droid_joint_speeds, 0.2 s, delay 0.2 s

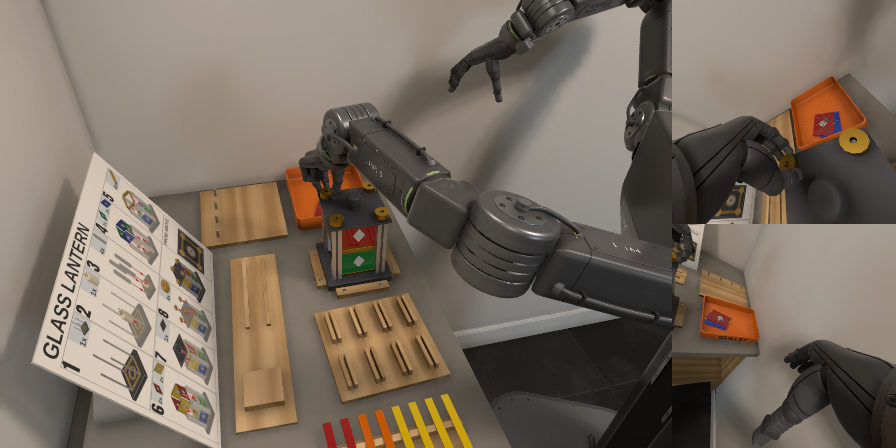R joints 11 125 13 131 98 -67 67, 400 -309 251, 0 1 -100, 95 -32 0, 81, tips 13 -10 103, 18 89 104, 3 90 105, -11 90 102, -24 88 86. L joints 105 13 -101 63 103 -54 5, 643 -26 161, 0 0 -100, -71 70 0, 18, tips 17 -24 104, 20 -54 105, 5 -55 105, -9 -36 47, -18 -35 42. Torso joints 655. Base. Camera 450 691 695, 19 -75 -64, -97 -23 -1

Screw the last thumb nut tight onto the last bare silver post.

[0.00, 0.00, 0.00, 0.00, 0.00, 0.00, 0.00, 0.00, 0.000, 0.000, 0.000, 0.000, 0.000, 0.000, 0.000, 0.000, 0.000, 0.000, 0.000, 0.000, 0.000, 0.000, 0.000, 0.00, 0.00, 0.00, 0.00, 0.00, 0.00, 0.00, 0.66, -0.004, 0.026, 0.001, 0.001, -0.022, 0.000, 0.000, -0.020, 0.000, 0.000, 0.003, 0.008, 0.002, 0.005, 0.005, 0.000, 0.000, 0.000, 0.00]
